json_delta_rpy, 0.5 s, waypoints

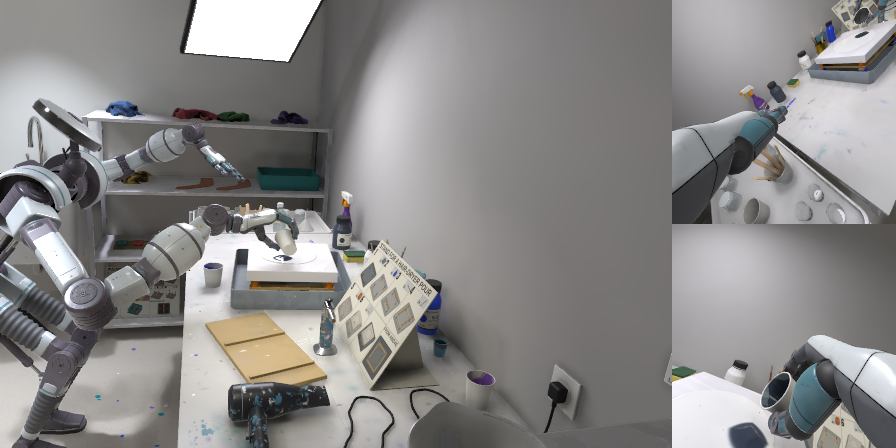R 939 -204 1003, 67 22 -71, 73 -3 68, 53, tips 22 20 153, 30 94 154, 6 93 154. L 598 536 1032, 1 0 -100, -97 25 -1, 35, tips 73 -128 92, 38 -177 119, 6 -190 126. Base. Camera 938 -1932 1560, 10 96 -27, 99 -8 8

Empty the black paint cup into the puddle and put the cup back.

{"right": {"position": {"x": -27.6, "y": 32.2, "z": 0.0}, "rotation": {"roll": 17.0, "pitch": 5.3, "yaw": 0.9}, "grip": 0.33, "thumb": {"thumb_x": -0.4, "thumb_y": 5.0, "thumb_z": -0.7}, "index": {"index_x": 0.0, "index_y": -2.1, "index_z": 0.1}, "middle": {"middle_x": 0.0, "middle_y": -1.1, "middle_z": -0.4}}, "left": {"position": {"x": 0.0, "y": 0.1, "z": -0.1}, "rotation": {"roll": 0.4, "pitch": 0.0, "yaw": -0.2}, "grip": 0.31, "thumb": {"thumb_x": -0.3, "thumb_y": -0.2, "thumb_z": -0.1}, "index": {"index_x": -0.1, "index_y": -0.3, "index_z": -0.3}, "middle": {"middle_x": 0.7, "middle_y": 0.8, "middle_z": -0.4}}}
